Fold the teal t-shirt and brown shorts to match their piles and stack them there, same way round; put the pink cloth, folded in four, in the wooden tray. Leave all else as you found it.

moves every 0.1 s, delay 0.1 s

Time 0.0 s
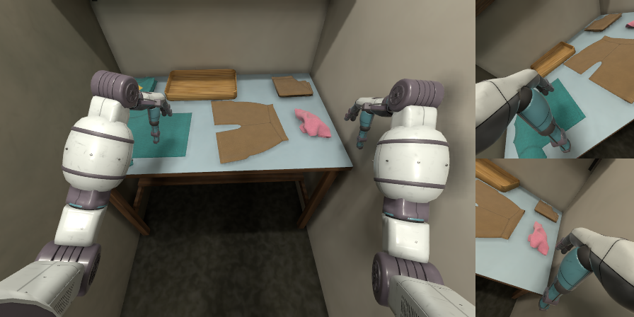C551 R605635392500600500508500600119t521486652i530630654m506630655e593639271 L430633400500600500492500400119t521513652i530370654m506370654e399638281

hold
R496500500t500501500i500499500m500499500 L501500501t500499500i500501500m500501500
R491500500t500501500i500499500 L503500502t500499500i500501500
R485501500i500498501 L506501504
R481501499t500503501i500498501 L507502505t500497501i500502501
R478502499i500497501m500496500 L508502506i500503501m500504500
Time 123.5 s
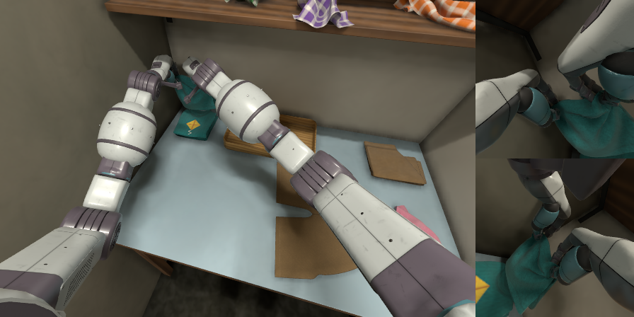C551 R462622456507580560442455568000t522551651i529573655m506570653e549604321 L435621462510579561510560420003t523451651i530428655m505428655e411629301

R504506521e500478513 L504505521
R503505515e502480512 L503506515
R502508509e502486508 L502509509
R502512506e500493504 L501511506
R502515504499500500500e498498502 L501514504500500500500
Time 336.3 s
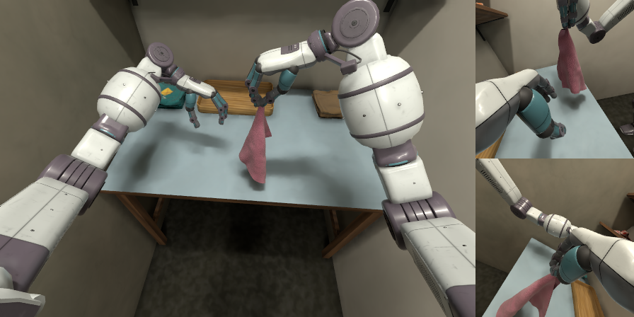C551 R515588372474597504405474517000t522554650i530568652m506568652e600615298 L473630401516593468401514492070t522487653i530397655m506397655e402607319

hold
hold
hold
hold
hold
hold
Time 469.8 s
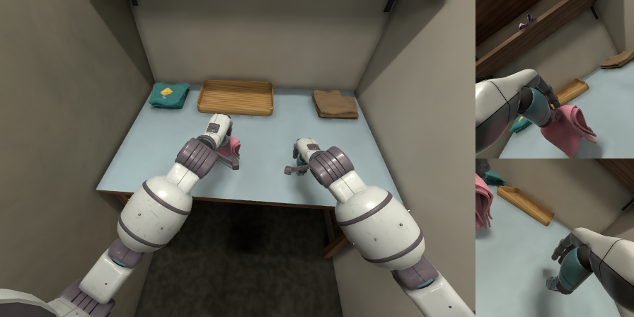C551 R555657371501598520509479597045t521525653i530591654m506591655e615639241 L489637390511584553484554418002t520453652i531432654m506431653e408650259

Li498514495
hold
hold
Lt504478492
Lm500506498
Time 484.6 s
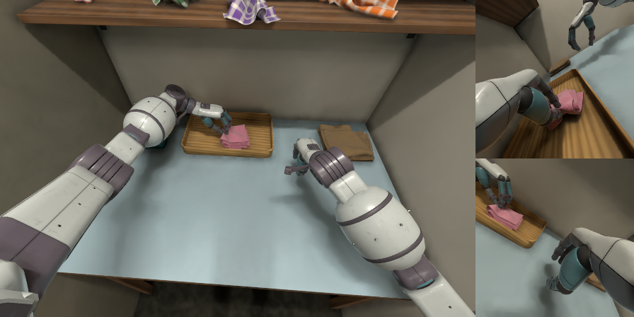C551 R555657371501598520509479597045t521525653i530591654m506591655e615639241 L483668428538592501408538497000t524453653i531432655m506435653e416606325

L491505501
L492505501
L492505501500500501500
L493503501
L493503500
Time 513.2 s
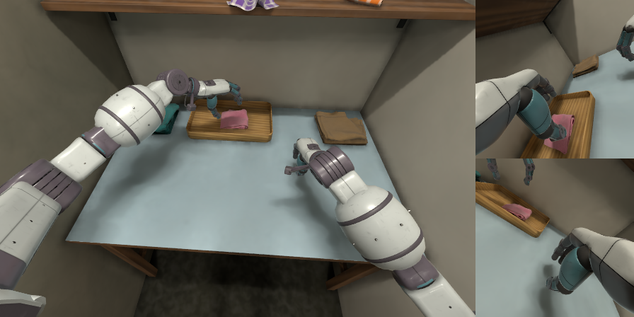C551 R555657370501598520509480598045t521525653i530591654m506591655e615639244 L490635428530593523420537453080t521492653i530392655m506392655e389605316

B434500500
B437500500
B442500499
B448500500
B457500500
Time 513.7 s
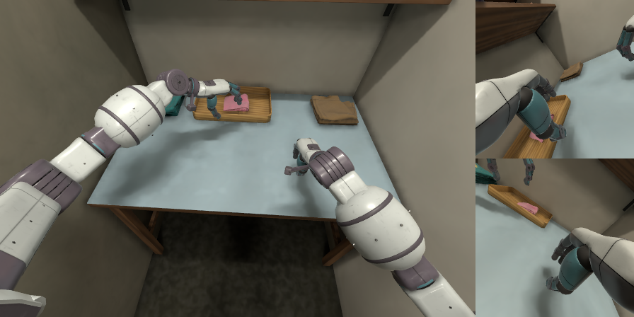C551 R555656371502598521509479597045t521525653i530591654m506591655e615639242 L490635429530593524420538453080t521492653i530392655m506392655e389605314

B468500500
B480500500
B492500500
hold
hold
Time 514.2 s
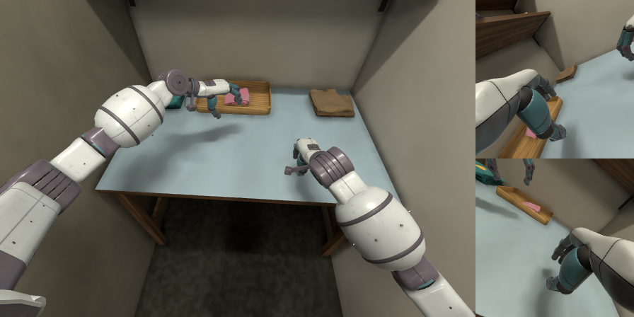C551 R555656371502598521509479597045t521525653i530591654m506591655e615639241 L490635429530592524420538453080t521492653i530392655m506392655e389605313

hold
hold
hold
hold
hold
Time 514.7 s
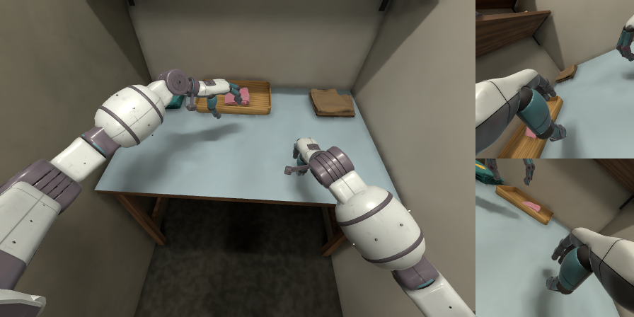C551 R555656371501598521509479597045t521525653i530591654m506591655e615639241 L490635429530593524420538453080t521492653i530392655m506392655e389605313

hold
hold
hold
hold
hold
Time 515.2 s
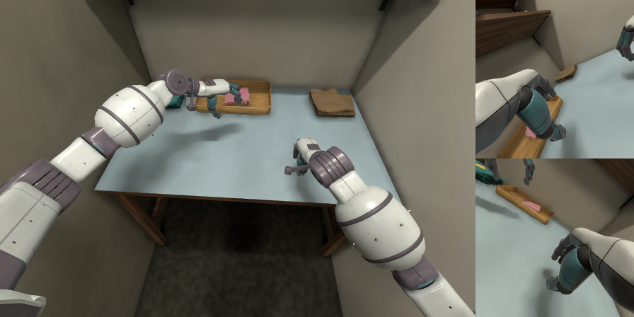C551 R555657371501598521509479597045t521525653i530591654m506591655e615639241 L490635428530593523420537453080t521492653i530392655m506392655e389605313

hold
hold
hold
hold
hold
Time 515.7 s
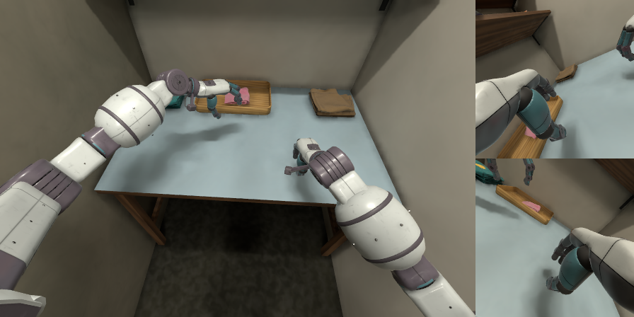C551 R555657371501598521509479597045t521525653i530591654m506591655e615639241 L490635428530593523420537453080t521492653i530392655m506392655e389605313

hold
hold
hold
hold
hold
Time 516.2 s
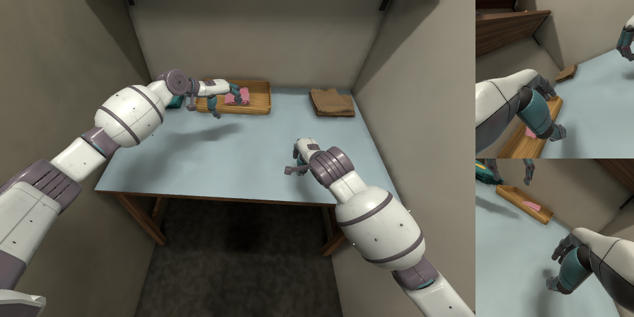C551 R555657371501598521509479597045t521525653i530591654m506591655e615639241 L490635428530593523420537453080t521492653i530392655m506392655e389605313

done
